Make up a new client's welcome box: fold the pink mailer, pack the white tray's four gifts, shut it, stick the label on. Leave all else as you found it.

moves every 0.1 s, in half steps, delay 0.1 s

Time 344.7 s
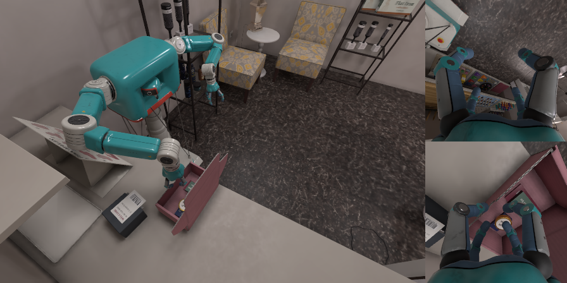C552 R465683341497600502585504447038t500474622i524500622m500525621r476500622e395619350 L507717511522597488551500586096t500554623i555500623m500445623r445500623e506657589

hold
hold
R500502500m500501500
R500518500
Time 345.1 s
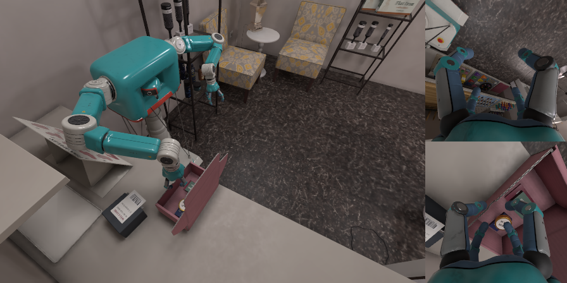C552 R465683341497600502585504447045t500470623i529500623m500529623r470500623e395619350 L507717511522597488551500586096t500554623i555500623m500445623r445500623e506657589

R498538502
R498550502
R498550502
R496540504
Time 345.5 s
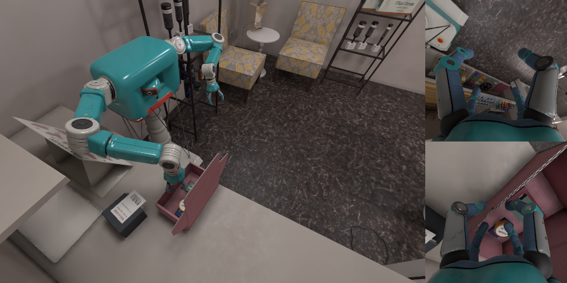C552 R465692341497600502585504447046t500470623i529500623m500530623r470500623e396622350 L507717511522597488551500586096t500554623i555500623m500445623r445500623e506657589

R491528505
R492512503
R496502502
hold
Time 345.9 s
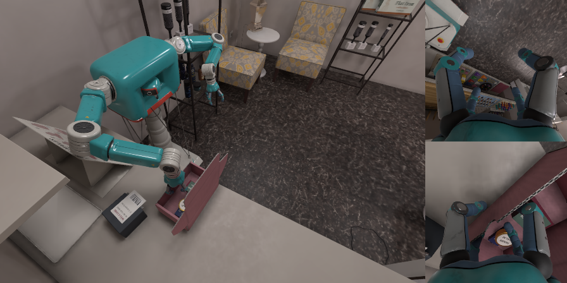C552 R464697341497600502585504447046t500470623i529500623m500530623r470500623e395625349 L507717511522597488551500586096t500554623i555500623m500445623r445500623e506657589

Rt500503500i496500500m500496500r504500500
Rt500504500i495500500r505500500
Rt500504500i495500500m500495500r505500500
Rt500504500i495500500m500495500r505500500
Rt500504500i495500500m500495500r505500500
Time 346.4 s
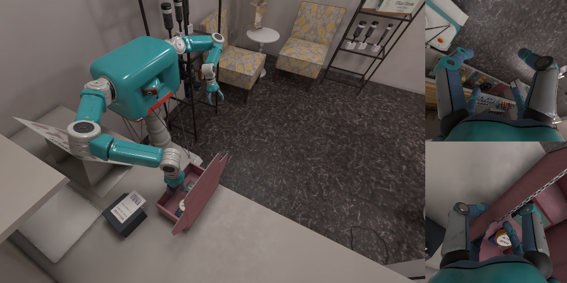C552 R464697342497600502585504447039t500474623i525500623m500526623r474500623e395625349 L507717511522597488551500586096t500554623i555500623m500445623r445500623e506657589

Rt500504500i495500500m500495500r505500500
Rt500504500i495500500m500495500r505500500
Rt500504500i495500500m500495500r505500500
Rt500504500i495500500m500495500r505500500
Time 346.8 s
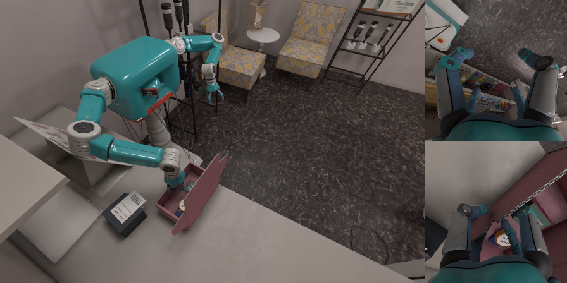C552 R464697342497600502585504447029t500478623i520500623m500521623r480500623e395625349 L507717511522597488551500586096t500554623i555500623m500445623r445500623e506657589

Rt500504500i495500500m500495500r505500500
Rt500504500i494500500m500495500r506500500
Rt500504501i494500500m500495500r506500500
Rt500499500i494500500m500495500r506500500
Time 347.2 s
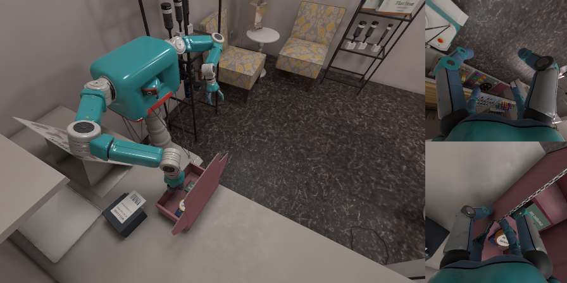C552 R464697342497600502585504447019t500483623i515500623m500516623r485500623e395625349 L507717511522597488551500586096t500554623i555500623m500445623r445500623e506657589

Rt500499500i494500500m500495500r506500500
Ri494500500m500495500r506500500
Ri494500500m500494500r506500500
Ri495500499m500494500r505500499
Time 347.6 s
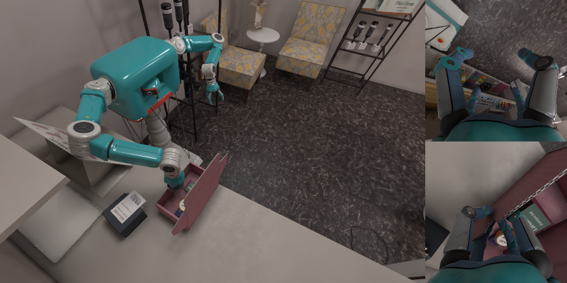C552 R464697342497600502585504447014t500483623i508500624m500510624r492500624e395625349 L507717511522597488551500586096t500554623i555500623m500445623r445500623e506657589

Rt500502499i496500498m500497498r504500498
Rt500509496i486500492m500487492r514500492
Rt500518491i474500481m500475481r525500481
Rt500524485i465500469m500465470r534500469
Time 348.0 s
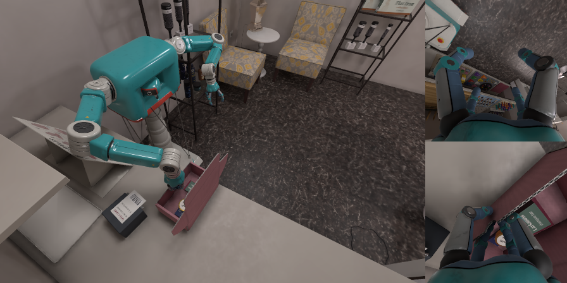C552 R464697342497600502585504447010t500485623i505500624m500508624r495500624e395625349 L507717511522597488551500586096t500554623i555500623m500445623r445500623e506657589

Rt500523484i465500466m500465468r535500467
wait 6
R498494500
hold
hold
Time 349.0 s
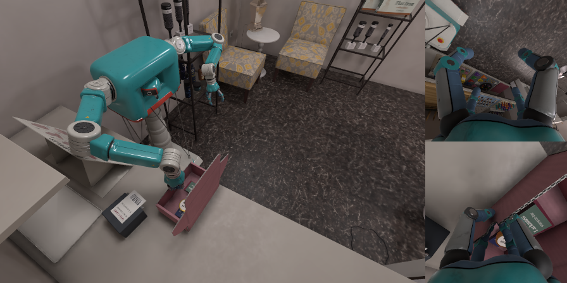C552 R464697342497600502585504447004t500489621i504500623m500507623r496500623e395625349 L507717511522597488551500586096t500554623i555500623m500445623r445500623e506657589

hold
R500492502 L498494500
R500482502e494500497 L498484500e498490500
R500468502e490498495 L500472500e498476502
R498458500498500498500e490490495 L500460502e496464502
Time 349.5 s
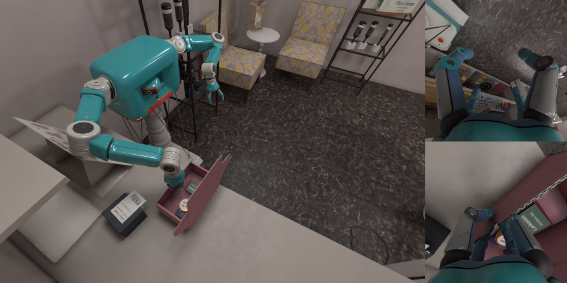C552 R464696342497600503585504447004t500488621i504500623m500507623r496500623e395625349 L507716511521597488551500586096t500554623i555500623m500445623r445500623e506656589

R498450500e490484497 L498452502e498458502
R500436500e490478497 L498442502e498452502
R500440502e494474499 L498444502e500452500
R500452502e496476500 L500454502e498460500
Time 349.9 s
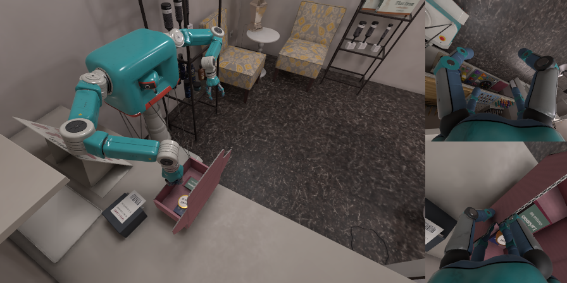C552 R464684341497600502585504447004t500489621i504500623m500507623r496500623e393622348 L507704511522597488551500586096t500554623i555500623m500445623r445500623e506647589

R498458502e496476500 L500458500e498464500
R500456502e496474500 L498458500e498462500
R500454502e498472500 L498456500e498458500
R498452502e498470500 L498454502e498458500
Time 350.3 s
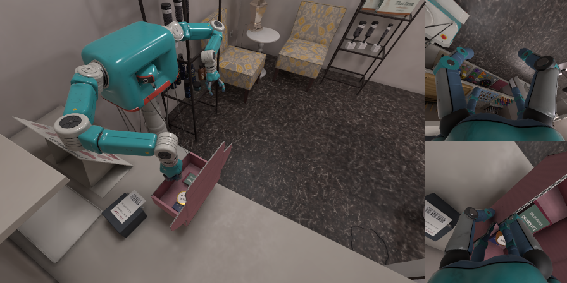C552 R464675342497600502585504447004t500489621i504500623m500507623r496500623e393616348 L507695511522597488551500586096t500554623i555500623m500445623r445500623e506638589

R498452500e496472500 L498456502e498460502
R498456500e498474500 L498458502e498460500
R500454502e498474500 L500456500e498460500
R500452502e498474500 L500452500e498458500
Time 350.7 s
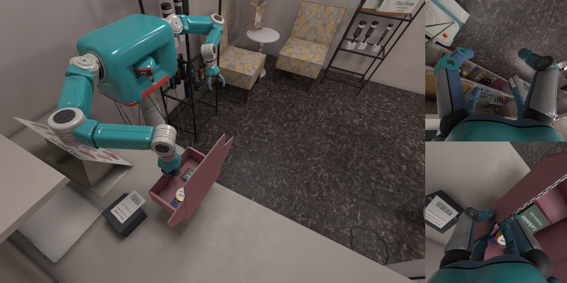C552 R464666342497600502585504447005t500488621i504500623m500507623r496500623e393611349 L507686511522597488551500586096t500554623i555500623m500445623r445500623e505629590

R500456502e498476502 L498458502e498460500
R498466500e498482502 L498466502e498466500
R498478500e498500502 L498480502e498480500
Re498512502
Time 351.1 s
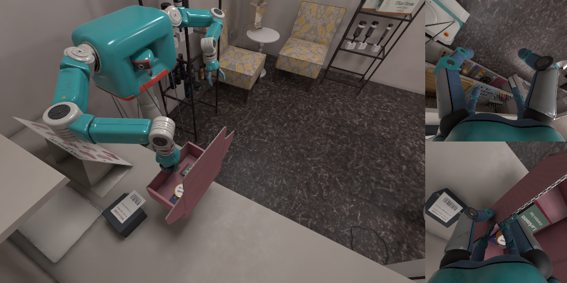C552 R464658341497600502585504447005t500488621i504500623m500507623r496500623e393606349 L507679511522597488551500586096t500554623i555500623m500445623r445500623e505620590

Re498506500 Le500502500
hold
hold
hold
